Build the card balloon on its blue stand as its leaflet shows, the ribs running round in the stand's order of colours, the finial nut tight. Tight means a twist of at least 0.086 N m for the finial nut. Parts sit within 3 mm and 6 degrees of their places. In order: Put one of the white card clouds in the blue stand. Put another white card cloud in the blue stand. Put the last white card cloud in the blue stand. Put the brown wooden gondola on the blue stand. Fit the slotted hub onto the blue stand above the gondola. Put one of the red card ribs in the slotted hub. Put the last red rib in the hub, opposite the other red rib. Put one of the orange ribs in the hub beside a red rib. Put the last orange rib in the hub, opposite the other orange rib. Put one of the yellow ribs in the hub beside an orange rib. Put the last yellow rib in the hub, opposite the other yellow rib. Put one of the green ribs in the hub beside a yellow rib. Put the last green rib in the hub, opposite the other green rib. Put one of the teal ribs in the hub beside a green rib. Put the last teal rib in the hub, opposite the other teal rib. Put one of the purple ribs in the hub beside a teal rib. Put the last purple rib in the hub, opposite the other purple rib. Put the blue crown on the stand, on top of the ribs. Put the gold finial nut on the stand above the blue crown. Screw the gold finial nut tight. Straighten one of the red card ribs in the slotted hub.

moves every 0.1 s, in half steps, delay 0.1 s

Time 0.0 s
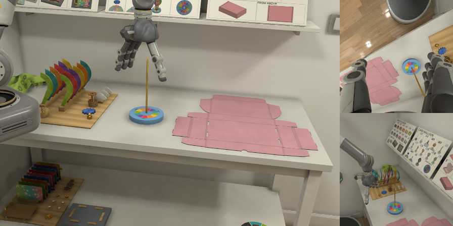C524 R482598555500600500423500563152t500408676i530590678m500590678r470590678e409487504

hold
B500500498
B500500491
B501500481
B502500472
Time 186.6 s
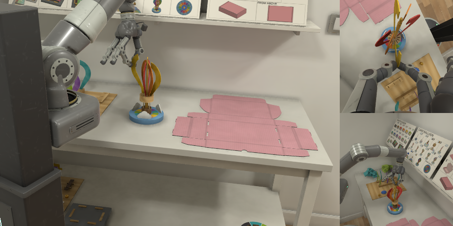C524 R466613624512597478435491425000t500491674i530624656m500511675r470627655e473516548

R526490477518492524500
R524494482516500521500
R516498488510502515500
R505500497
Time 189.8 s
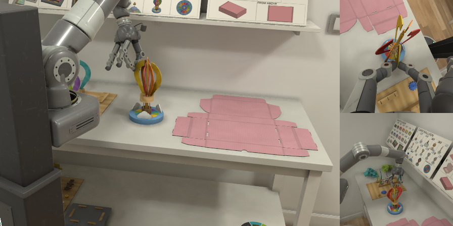C524 R470616620528590467441489420000t500490675i530624656m500513676r470627655e467516552

hold
hold
Rm500498499
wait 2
R483490511t500501499m500497499
R468480520e484506515
R461478520500506500500e485506517
R460480516501514502500t500502499e484506515
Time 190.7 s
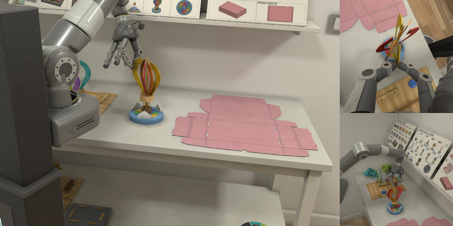C524 R467613622528590467441489420000t500490674i530624656m500513675r470627655e465517554

R458488508502528503500t500496501m500500501r500499501e490508514
R450496499502542503500t500494501m500501502e499512513
R442500494503554505500m500502502
R436504493504562507500t500496501m500502502r500499501
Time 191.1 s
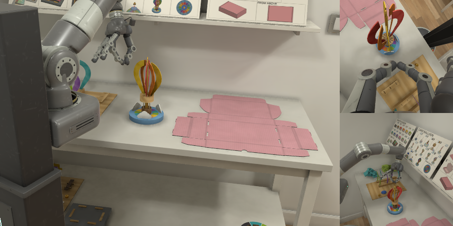C524 R457611624519591463426489434001t500488675i530624656m500512676r470626656e463519557

R434504489505566508500r500499501
R434504489507568507500m500501501
R435504487509566506500
R435504487509566506500
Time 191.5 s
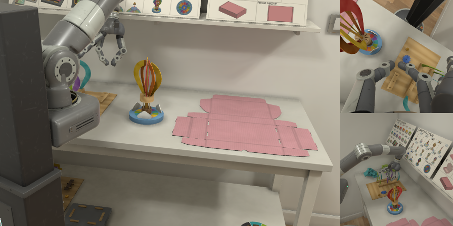C524 R442612622497593463404487477006t500484675i530624656m500514678r470625657e466519555

R435504487509566504500e527482460
R435506487509566504500e520476457
R434506485509566504500e509466454
R431504484511566503500
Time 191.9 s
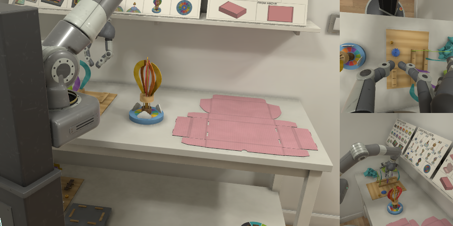C524 R427613619480595475404486525007t500484676i530624656m500514678r470625657e470515548

R432506486510568501500
R432506486509568499500
R432506486511566498500
R429508485510564496500
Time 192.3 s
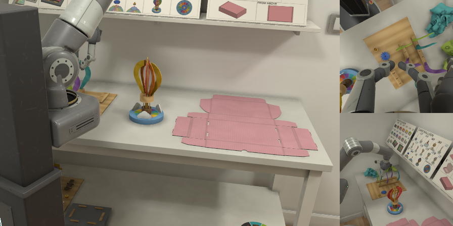C524 R411614617472596494429484568007t500484676i530624656m500514678r470625657e466505539

R432508486508564495500
R434510489508564495500
R441514492507556496500
R450520496506550494500
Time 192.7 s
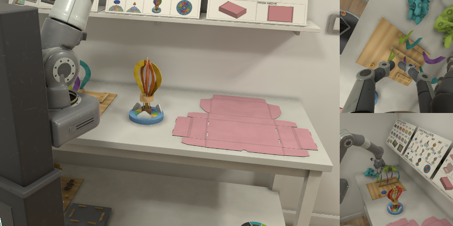C524 R397616614478597512469481593007t500484676i530624656m500514678r470625657e449494533

R458526501506546494500
R464530504504542495500
R473532503502534496500
R482530505502524496500
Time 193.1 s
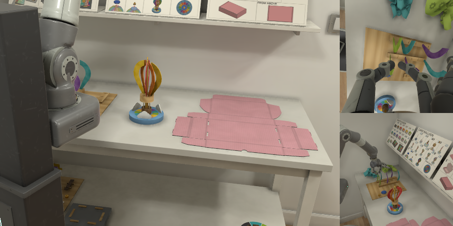C524 R387622615488597521504479598007t500484676i530624656m500514678r470625657e434492534

R488526503502516496500
R491520501
R496512500502502499500
R498506501
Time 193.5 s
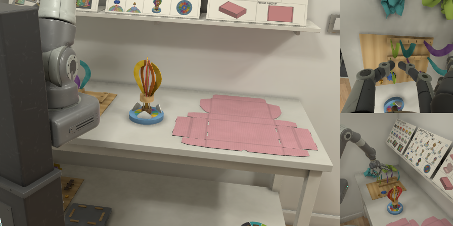C524 R384628615493597523516478596007t500484676i530624656m500514678r470625657e428494538

hold
hold
hold
R494512502t500498500m500502500
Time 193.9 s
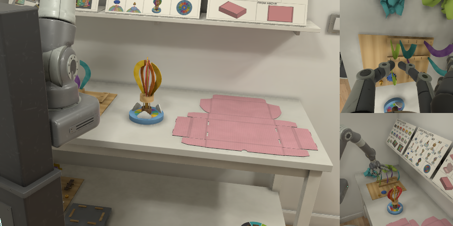C524 R383629616494597524517478596007t500484676i530624656m500514678r470625657e427494539

R487526501
R487528501
R488520500
R493512500501502502500
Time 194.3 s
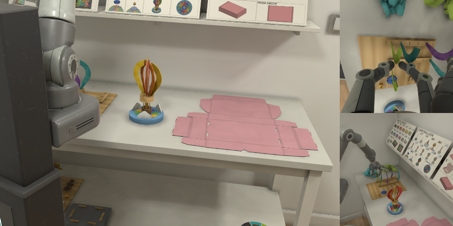C524 R381633616494597523517478596010t500483676i530624656m500516678r470625657e425496542

R496508500
hold
R500502500
hold
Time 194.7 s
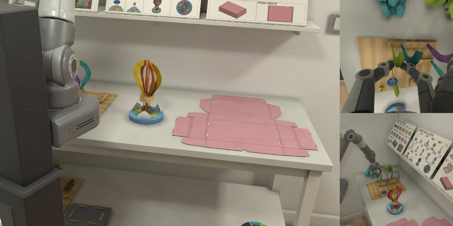C524 R380635616493597524518478596011t500482676i530624656m500516678r470625657e424497544

hold
Rt500511497m500488495r500501499
Rt500513496m500486494
hold
Rt500512496m500488495
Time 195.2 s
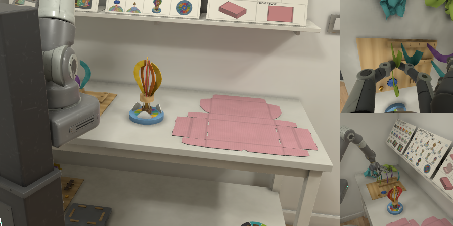C524 R380635616493597524518478596000t500488674i530624656m500509675r470625656e424497544

Rt500516493m500487493
hold
hold
Rm500487494
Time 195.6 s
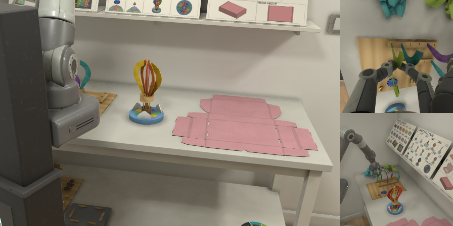C524 R380635616493597524518478596000t500491674i530624656m500511676r470626656e424497544

hold
hold
R500484500
R500468500
R502456499e517486475
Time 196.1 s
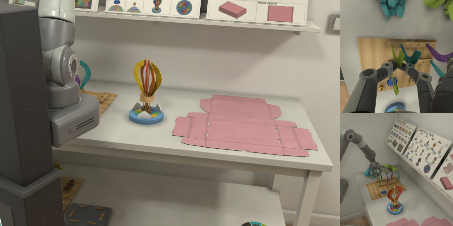C524 R380633616493597524518478596000t500492674i530624656m500512676r470626656e424496543

R508448502498498501500e521484473
R524434511496496505500e524480463
R541420519492494510500e538482462
R566418518490494511500
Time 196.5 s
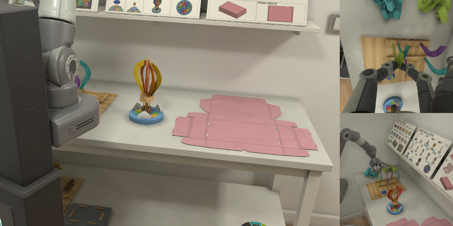C524 R383620617491597522516479597000t500492674i530624656m500512676r470626656e428492536

R590428515490498511500
R607444508494502509500
R619460505499506506500
R625474504502510503500
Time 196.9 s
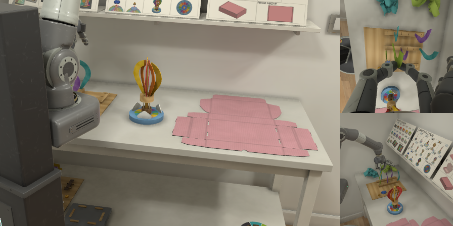C524 R403605620484597518517485597000t500492674i530624656m500512676r470626656e438489527

R628486504506514501500
R629492506508516502500
R629492509510516501500
R627490510510516501500
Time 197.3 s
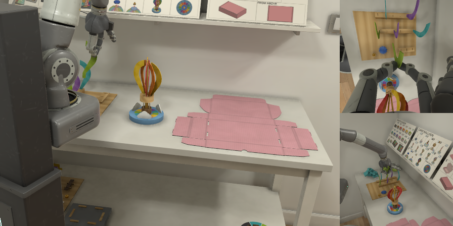C524 R432602621484596525527480594000t500492674i530624656m500512676r470626656e443487519

R626490513512516500500
R626490515510516501500
R626488515510514501500
R626490513509514499500e548514493
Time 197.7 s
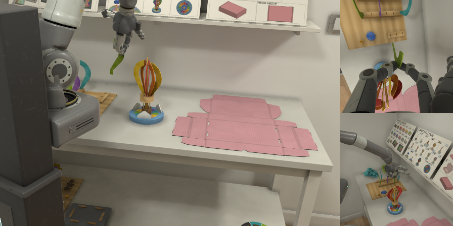C524 R460600625486593534538474589000t500492674i530624656m500512676r470626656e450488517

R626490506509514499500
R627494496507512500500
R624500483506510501500
R611506466502508503500
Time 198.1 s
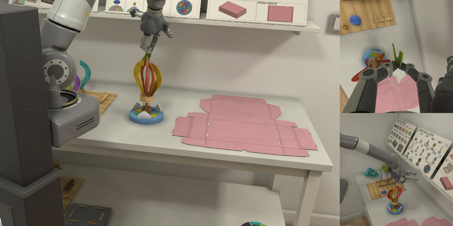C524 R488598625490591540546469583000t500492674i530624656m500512676r470626656e460492515

R595508448498502504500
R572510431493496507500
R551512420489492512500
R528516424488488515500
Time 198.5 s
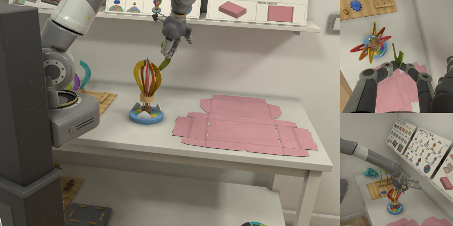C524 R507600612485592537547474584000t500492674i530624656m500512676r470626656e469495511

R509518435489488512500
R494526461491492508500
R483532485494494506500
R482534497
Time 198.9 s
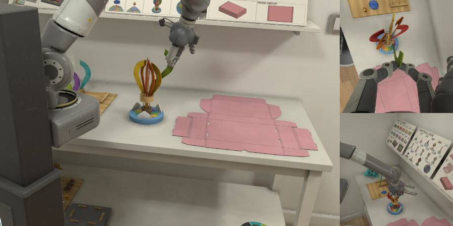C524 R508605601475592529543483589000t500492674i530624656m500512676r470626656e474497508

R485530502
R488520503
R492512503
R496506500
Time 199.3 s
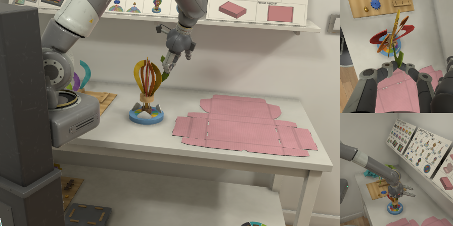C524 R505611601474592528542484589000t500492674i530624656m500512676r470626656e476498509

hold
R500500500
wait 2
R498500501499500498500
R497504502499498498500
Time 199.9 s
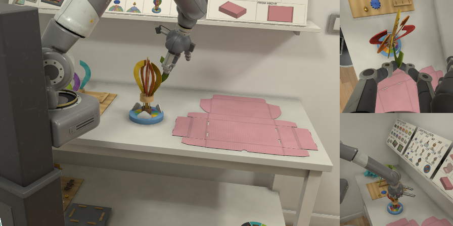C524 R505611601474592528542484589000t500492674i530624656m500512676r470626656e476498510

R497508502
R498512501
R499510498
R499506498
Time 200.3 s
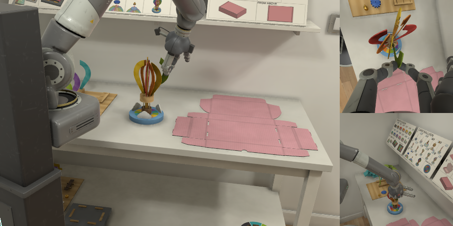C524 R505613601475593528541484590000t500492674i530624656m500512676r470626656e476499510

R503502498
R506500498499500498500
R508500497
R506500498499500498500
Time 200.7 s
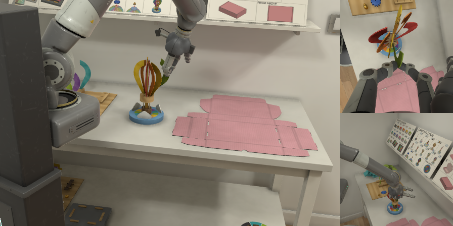C524 R506614601475593527541484590000t500492674i530624656m500512676r470626656e477499511

R507500496499500498500
R506500498498496497500
R502498511497482492500
R499496524497468488500
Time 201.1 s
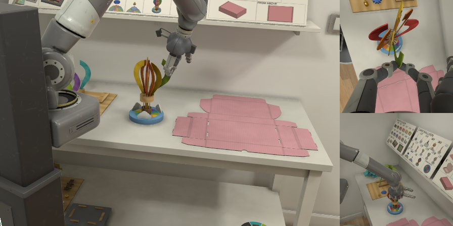C524 R507614601476594526538485591000t500492673i530624656m500512676r470626656e477499511

R495494529498460485500
R491494527498462485500
R477492517498478478500
R468492506498492471500
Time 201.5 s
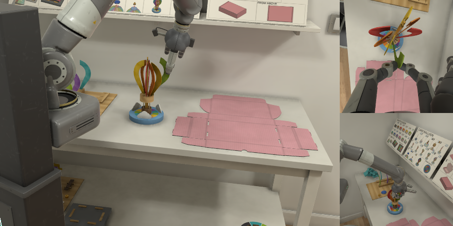C524 R506613606481597518510484598000t500493673i530624656m500512676r470626656e477501516

R467494500497500473500
R477500501498502482500
R489504502
R496506500499500498500
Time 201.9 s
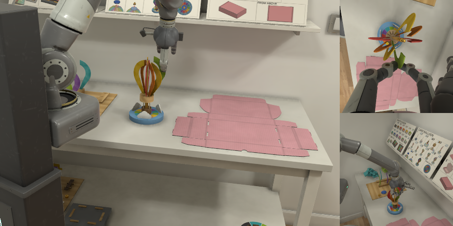C524 R500611607497598517506483598000t500493673i530624656m500513676r470626656e466495517

hold
R499506498500500500500
hold
R499504498
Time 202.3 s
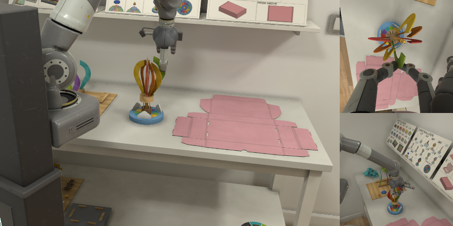C524 R500611607498598517506483598000t500494673i530624656m500513676r470626656e465494517

R499496498499502503500
R500488496500506504500
R508490490501514509500
R512500485503524517500e524506485
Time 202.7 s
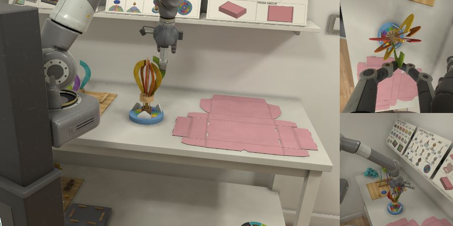C524 R500609606496598517509483598000t500493673i530624656m500513676r470626656e465494516

R515510483505528523500
R516510480506528525500
R513508483507524519500
R509506487506518513500
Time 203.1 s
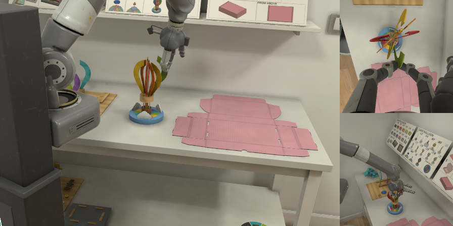C524 R503611603484596523532483593000t500493673i530624656m500513676r470626656e471496513

R506504494504512510500
R503504498502508506500
R501502497
hold
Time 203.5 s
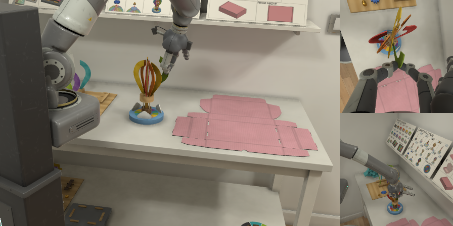C524 R504612601481594527541483590000t500493673i530624656m500513676r470626656e473496510

hold
hold
R500502500502498503500
R500502500504498507500
